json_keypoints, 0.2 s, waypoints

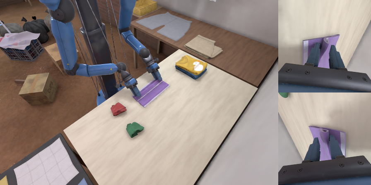R 385 -42 780, 71 0 -71, -71 0 -71, 28. L 385 183 780, 71 0 -70, 70 0 71, 28. Base. Camera 834 -441 1566, -46 42 -78, 69 72 -2
{"right": {"points": [300.2, -42.0, 865.0, 402.2, -42.0, 797.4, 368.3, -42.0, 763.4]}, "left": {"points": [300.1, 183.9, 864.5, 402.1, 183.3, 796.9, 368.4, 183.4, 763.0]}, "base": [0.0, 0.0, 0.000]}

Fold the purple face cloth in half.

{"right": {"points": [302.1, -41.8, 866.8, 404.2, -41.8, 799.2, 370.3, -41.7, 765.1]}, "left": {"points": [302.0, 184.3, 866.9, 404.0, 183.7, 799.4, 370.3, 183.8, 765.4]}}
